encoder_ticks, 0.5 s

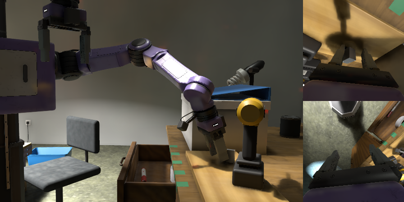R joints 141 2 67 81 112 102 -147, 419 68 1147, 0 0 -100, 0 100 0, 94. L joints 111 46 40 71 76 69 -118, 621 467 865, 18 29 -94, -85 53 0, 52. Torso joints 727. Camera 1048 -234 1100, -72 69 -9, 69 72 1
3656,2072,2810,2966,3324,3213,376,94,3310,2575,2501,2856,2915,2833,702,52,727

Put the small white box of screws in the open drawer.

3656,2072,2810,2967,3324,3212,376,94,3306,2558,2506,2854,2916,2837,714,52,727
